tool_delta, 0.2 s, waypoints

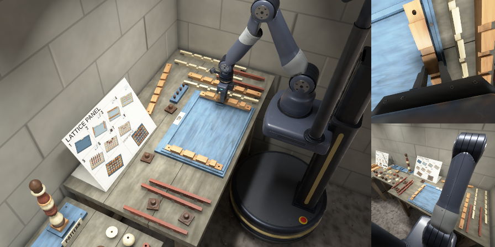R 192 1175 1267, 0 100 0, 43 0 90, 29. Base. Camera 1227, 0 73 68, 100 1 0

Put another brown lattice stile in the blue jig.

R501502505500500500471 B500500500
